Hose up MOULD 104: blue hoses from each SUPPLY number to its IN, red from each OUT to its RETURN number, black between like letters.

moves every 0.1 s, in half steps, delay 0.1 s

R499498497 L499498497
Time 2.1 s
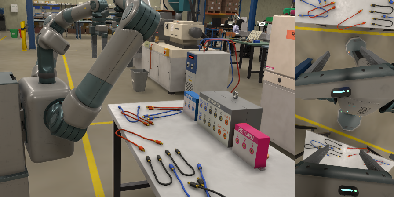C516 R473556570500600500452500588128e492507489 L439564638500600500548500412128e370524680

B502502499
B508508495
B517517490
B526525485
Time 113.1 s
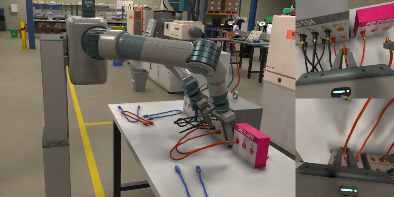C516 R600647574532594510471500596017e545536505 L588651621548586515529501404017e519564682

L545570517
L535540517
L521520513
L510504509
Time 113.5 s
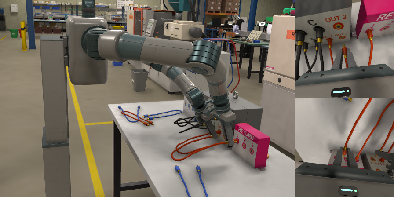C516 R600647574532594510471500596017e545536505 L595660622548586515529501404017e518570678

hold
hold
R498498501 L499498502
hold
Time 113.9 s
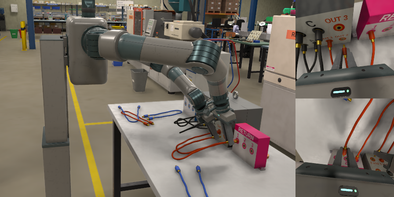C516 R600647574532594510471500596017e545536505 L596661623548586515528501404017e518570678

L498498501
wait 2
R494496505 L496496505
L496496505
R496496505 L496496505
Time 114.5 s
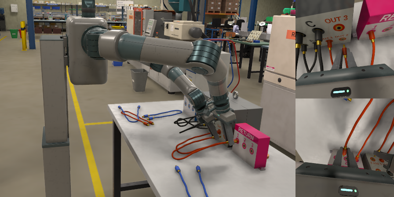C516 R600647575532594510471500596017e545536505 L596661623548586515528501404017e518570678

hold
hold
hold
L511498505498500499500
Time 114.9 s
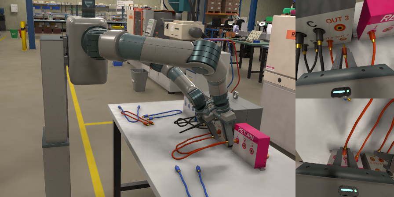C516 R600647575532594510471500596017e545536505 L596661624548586515528501404017e518570678

L524496509
L528496510
L524496509499500498500
L519498508
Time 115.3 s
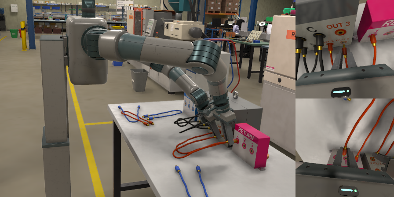C516 R600647575532594510471500596017e545536505 L600661625549586514529500404017e518570677

L517498507
L522496509
L530496511
L540496514
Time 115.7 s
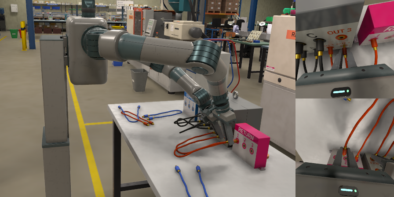C516 R600646575532594510471500596017e545536505 L604661626548586514529499404017e518570675

L545498516501500498500
L545498516
hold
L522498509
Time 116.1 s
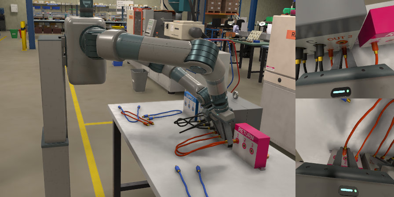C516 R599646575532594510471500596017e545536506 L605661626546588514529500404017e518570671

L507498506
L498498501
L490498499
L490496499
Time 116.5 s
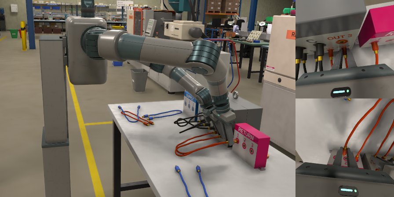C516 R601647575532594510471500596017e545536506 L606661626548587514529500404017e518570674

L490496499
hold
hold
hold
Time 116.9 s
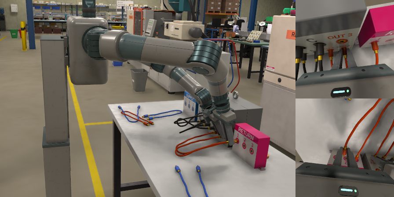C516 R600647575532594510471500596017e545536505 L605661626549586514529499404017e518570675

hold
L494498500500500500515
L496496501
L498488501
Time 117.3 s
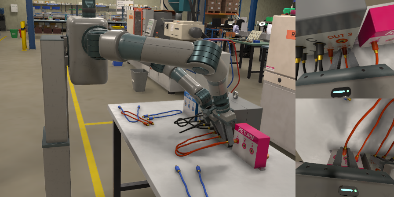C516 R600646575532594510471500596017e545536505 L605661626549586514529499404032e518570675

L499474502
L494454500e503482509
L486434498
L475414495
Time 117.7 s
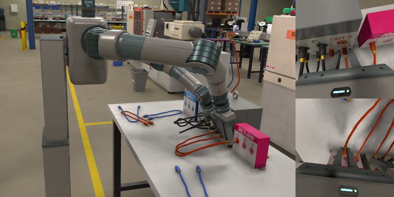C516 R600647575532594510471500596017e545535506 L604653626549586514529499404032e519566677

L464404494
R502500509 L457400498
R509508519 L448408501
R518524530 L437428517
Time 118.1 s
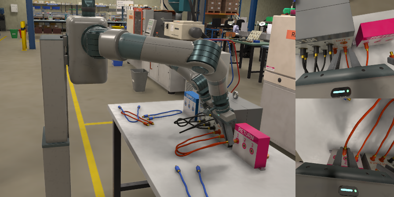C516 R601647576532594510471500596017e546536507 L598638625549586514529499404032e521556685

R525538536501500498500 L428452531
R526542533 L433474535
R524538526 L447490530
R520524516 L467498519
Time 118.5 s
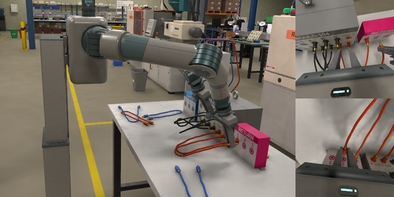C516 R605654582532594510471500596017e549541514 L588632630550586514529499404032e520552695

R514512508
R507502504
L496498501
hold
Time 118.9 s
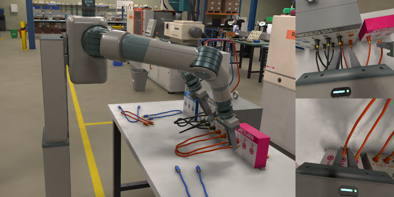C516 R608656582533594510471500596017e550543516 L586632631549586514529500404032e519552697

hold
R511498505
R525498507
R529498509
R524498509
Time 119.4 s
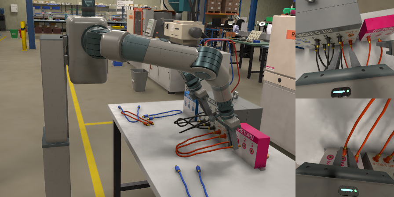C516 R610656583532594510471500596017e551543519 L586632631549586514529500404032e519552697

R519498508
R517496507
R522496509
R530496511
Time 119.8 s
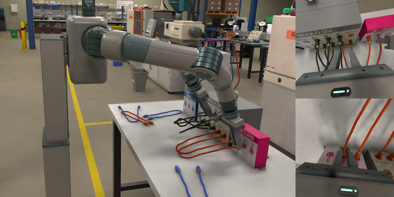C516 R614656584532594510472500596017e551544521 L586632631549586514529500404032e519552697

R540498514
R545498516
R545498515
hold
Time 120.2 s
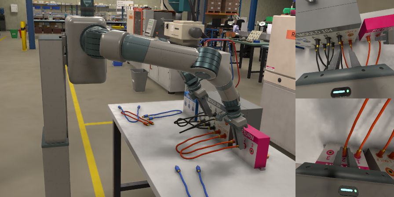C516 R617656585530595509471500596017e552545525 L585632630549586514529500404032e519552696

R522498509
R507498504502500492500
R498498501
R492498500
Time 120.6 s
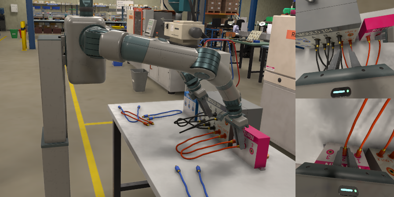C516 R617656585530595509471500596017e552544524 L586632631549586514529500404032e519552696

R491498502
hold
R493496504
hold
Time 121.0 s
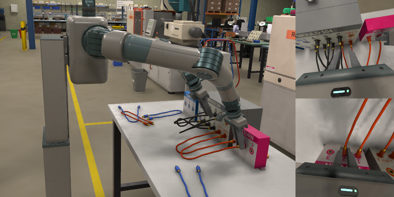C516 R617657585532594509471500596017e552544523 L586633631549586514529500404032e520552697

hold
R495496503500500500515 L482496511499492504500
R497496503 L466496523497482510500
R497486503 L439496544492464519500
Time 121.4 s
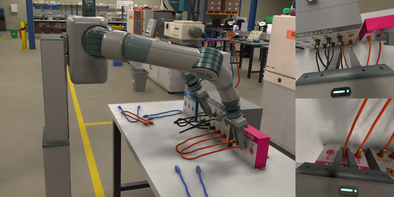C516 R617657585532594509471500596032e552544523 L584632632547587516533500405032e519552698

R495474503 L415502562488446526500
R484456506499504502500e502472499 L395510580483432530500e476528560
R464444508498512506500 L382516588478426533500e464540581
R433444522499526512500 L377526593472424531500
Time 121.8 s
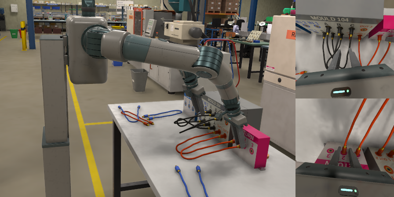C516 R616652585532594509473500596032e552540522 L571633642529594520559499419032e516555707

R400454535496540520500 L374534596469422528500
R375468549496552526500 L372540596465422525500
R361478555497560530500 L372544594462420522500
R355484559501564532500e514496546 L375546592459422517500
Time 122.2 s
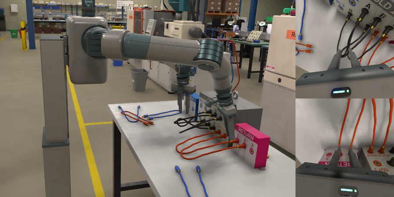C516 R599645591522597501496500600032e553535525 L549639658506599509589499455032e501565729

R351486560505566533500e511498539 L375546592459422511497
R351486560507568533500 L375544592458422506497
R349486560511568533500 L375544592458422502500
R351486560514566531500 L375544590459422496500
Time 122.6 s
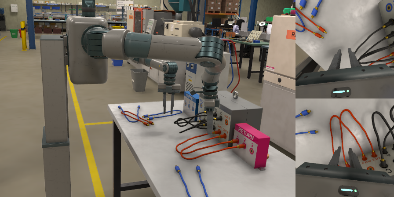C516 R575642602504600499535500594032e554535529 L528647674501599485600499501029e471574755

R351488558517566528500 L376544588461424492500
R356488556519564527500 L379542585462426487500
R368488553520560523500e494528486 L388538582465430483500
R394490542517548520500e494522484 L412530566474444484500
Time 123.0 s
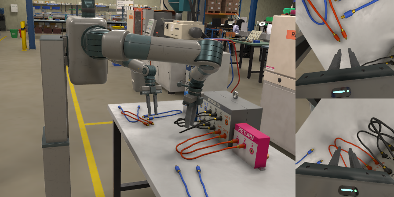C516 R550640612490599510568499573032e554539527 L507655690518592466589500545029e430573770

R424492530515534513500 L436520546481460488500
R458498515508520509500 L466512523490478493500
R482500505
hold
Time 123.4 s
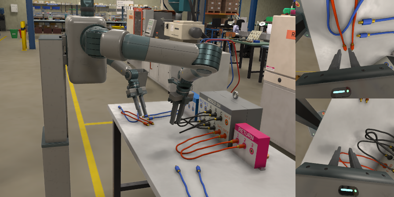C516 R537639617486597520582500558032e553541526 L497659698532587462576500564029e415567773

R498498499502500501500
hold
R497498497
hold
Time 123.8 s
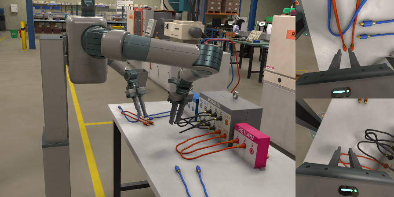C516 R537639618485597520582500558032e553541525 L497659698532587462576500565029e415567773

hold
R500502494 L499498496
L500498494
L500498494
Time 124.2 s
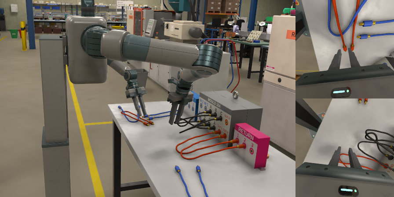C516 R537640617485597521582500558032e553541525 L497659698532587462576500565029e415567773

hold
hold
hold
L508510486500498500500
L518524474500496500500
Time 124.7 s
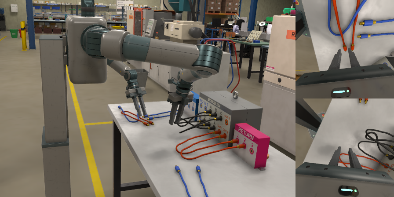C516 R537640617485597521582500558032e553541525 L497659697532587462576500565029e415568773

L524544468
L526556470500496500500
L516554480
L508542488
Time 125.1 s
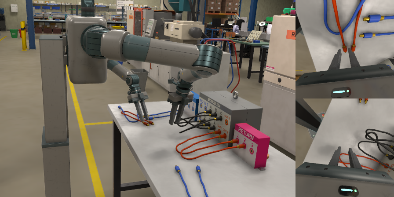C516 R537640617485597521582500558032e553541525 L502669692533586462575501567029e420577769

L499524496
L499512498e509506498
L499502498e508500500
Le508500500
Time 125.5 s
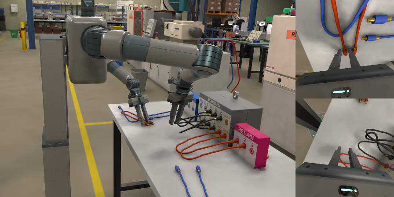C516 R537640617485597521582500558032e553542525 L502672692533586462575500567029e421579768

hold
L499498498502500501471
R499498498
L499498498
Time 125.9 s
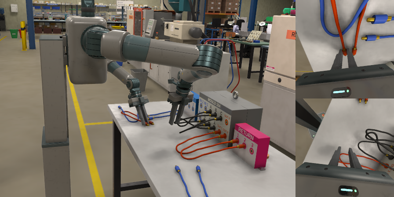C516 R537640617485597521582500558032e553542525 L502672692533587463575500567017e421579768

L500498500
hold
hold
hold
L499488498
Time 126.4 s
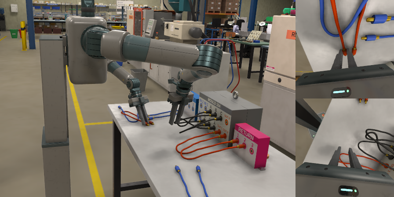C516 R537640617485597521582500558032e553541525 L502672692533587463575500567017e421579768

L498472499
L495444503
L491418510
L482390518
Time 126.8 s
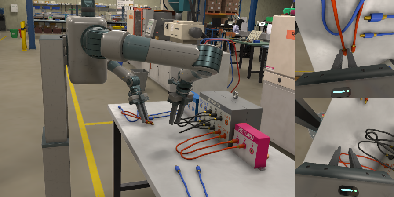C516 R538640617485597521582500558032e553541525 L501662693533587463574500567017e420575770

L476368526500502500500
L469354535500504500500
L465350542500508500500
L461348547500512500500
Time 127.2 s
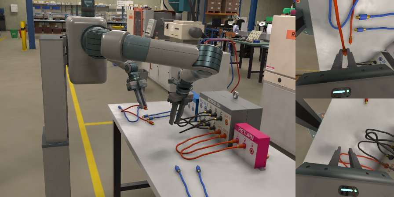C516 R537640617485597521582500558032e553542525 L496637700532587463576499565017e412559776

L461348549500514500500
L459348548499516502500
L459348546499518502500
L459348546500518500500
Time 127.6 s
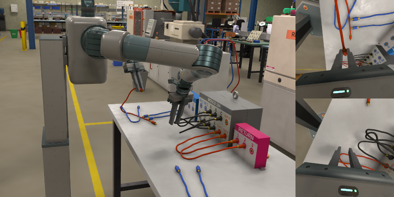C516 R537640617485597521582500558032e553542525 L490614708529587460581500559017e399540777

L459346548500518500500
L461346549500518500500
L461346549500518500500
L461348549500518500500
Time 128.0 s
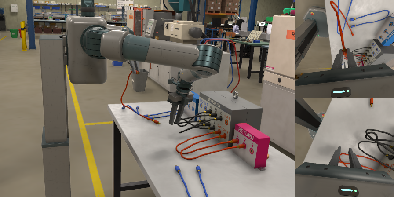C516 R537640617485597521582500558032e553542525 L484588716525587458587499550017e387528774

L461348549499518502500e474490495
L460348551499518502500
L460348551499518502500
L461348549500518500500
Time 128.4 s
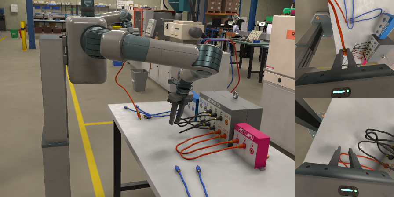C516 R537640617485597521582500558032e553541525 L477562725520587455591500541017e383526773

L462348545500520500500
L463348533500520500500
L468352516499522502500
L480366482499522502500e638514526
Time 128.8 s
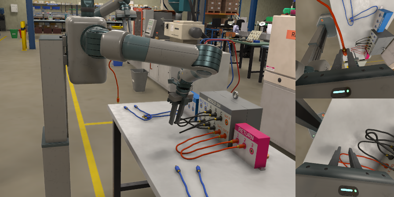C516 R537640617485597520582500558032e553542525 L470533732515586452596499528017e392528776

L493384446499524502500e654496521
L509414405498524501500
L519440372496522501500
L527466352492520500500
